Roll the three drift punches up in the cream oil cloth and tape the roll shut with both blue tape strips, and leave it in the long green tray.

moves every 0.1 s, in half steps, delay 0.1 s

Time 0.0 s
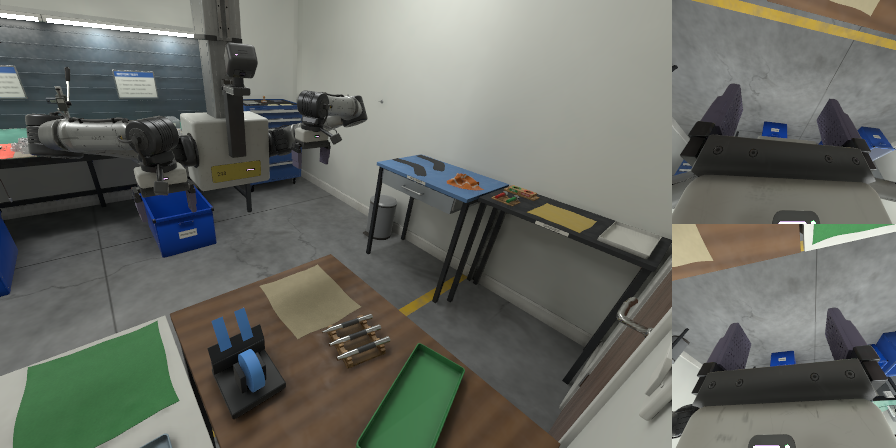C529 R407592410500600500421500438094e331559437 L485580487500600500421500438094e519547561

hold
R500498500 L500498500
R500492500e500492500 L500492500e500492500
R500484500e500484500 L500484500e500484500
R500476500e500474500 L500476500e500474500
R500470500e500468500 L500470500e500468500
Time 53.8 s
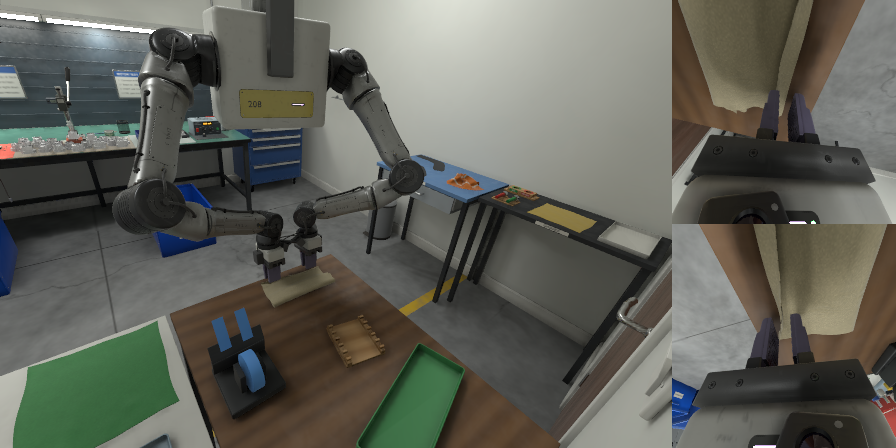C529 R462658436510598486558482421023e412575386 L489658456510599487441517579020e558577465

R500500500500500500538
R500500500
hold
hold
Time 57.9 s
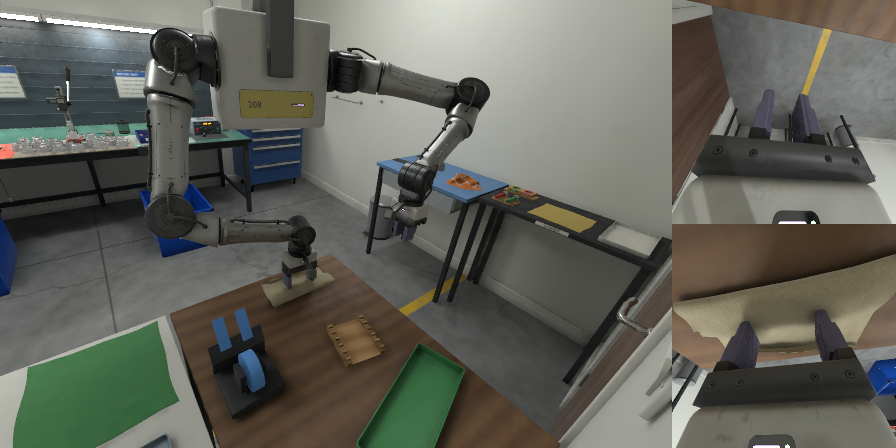C529 R483659435500600500419500442070e410592406 L558614440500600500441500581025e600523494

R526504463
R527504460
R524504459
R525504461e522488487
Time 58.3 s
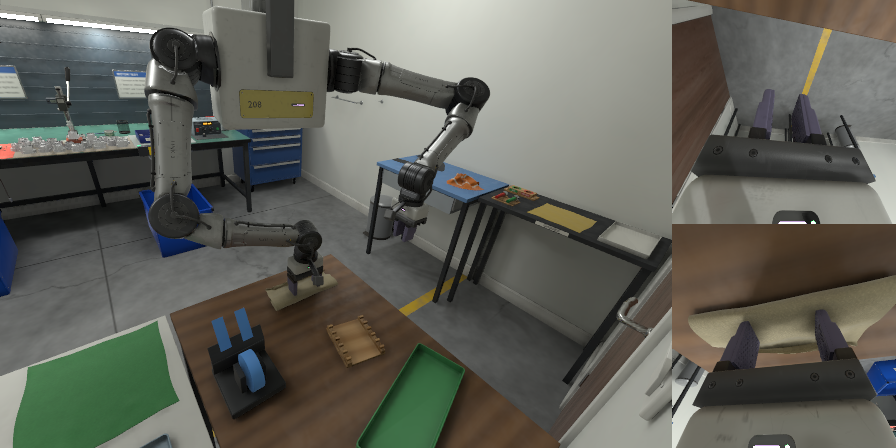C529 R489659428500600500419500442070e413591404 L558614440500600500441500581025e600523494

R525504461e524486486
R527504460
R525504461
R523504464
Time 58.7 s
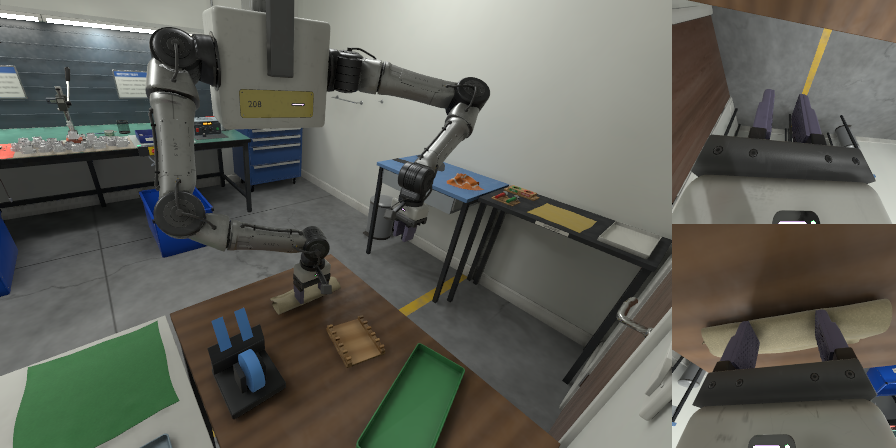C529 R495659419500600500419500442070e419588401 L558614440500600500441500581025e600522494

R514504478
R505504491
hold
hold
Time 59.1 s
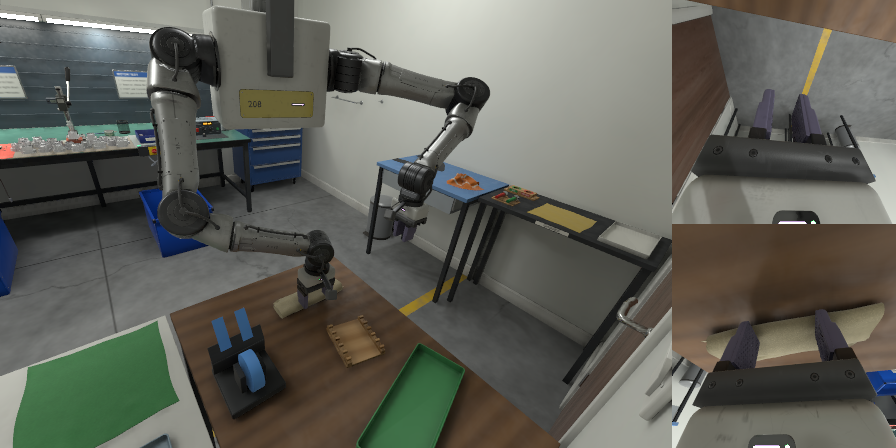C529 R497659416500600501419500442070e421587401 L558614440500600500441500581025e600522494

hold
hold
R494488505499496498500
R486476516499494498500
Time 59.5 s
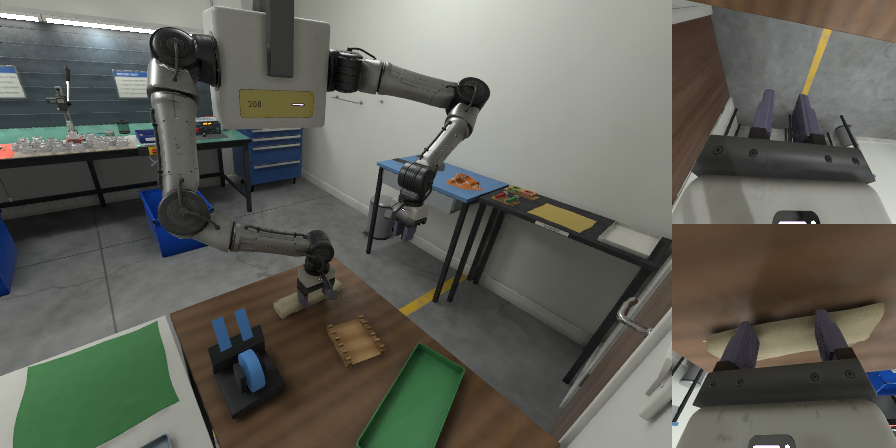C529 R496658417500600500419500441070e420587400 L559614440500600500441500581025e600522494

R475480530
R467494543
R469508542
R480518528
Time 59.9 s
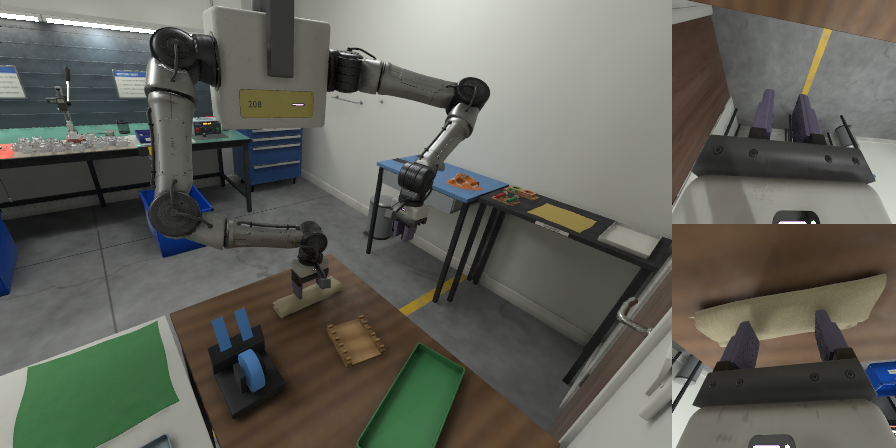C529 R491656423500600500420500440070e416588401 L558614440500600500441500581025e600522494

R492520511e500504504
R497516504
R500508500
R502504499
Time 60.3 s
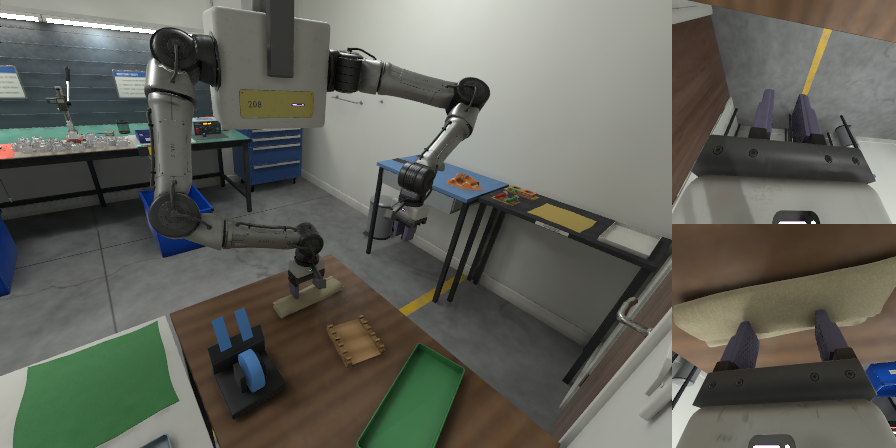C529 R489659426500600500420500440070e415589402 L558614440500600500441500581025e600522494

R511504486
R523504469 L500500500
R531504458
R533504457
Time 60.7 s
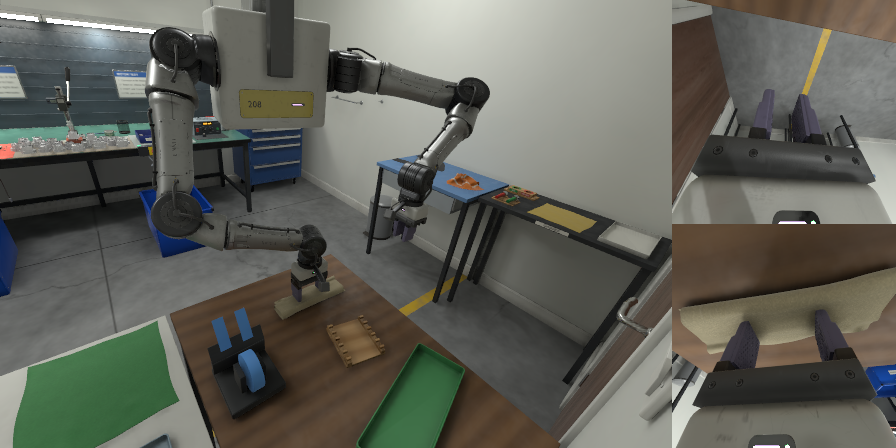C529 R494659421500600500420500440070e418588401 L558614440500600500441500581025e600522494

R531506458
R530504461
R529506459
R526506463
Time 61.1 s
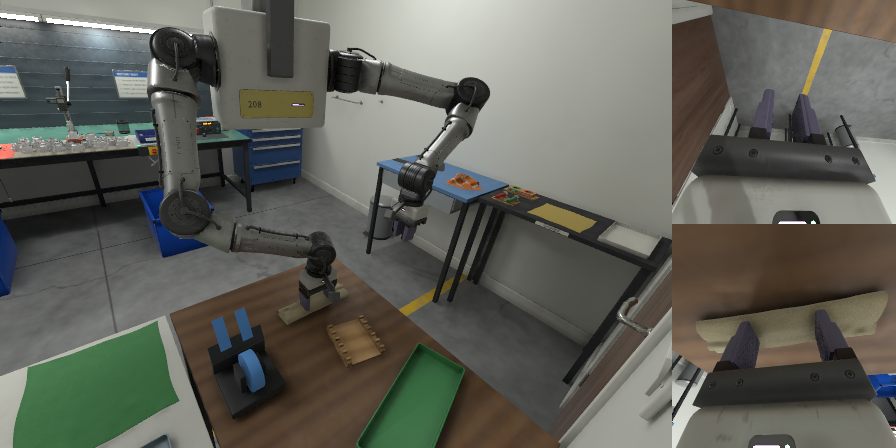C529 R500659412500600500420500440070e424586400 L558614440500600500441500581025e600522494

R515504477
hold
L498500501
hold
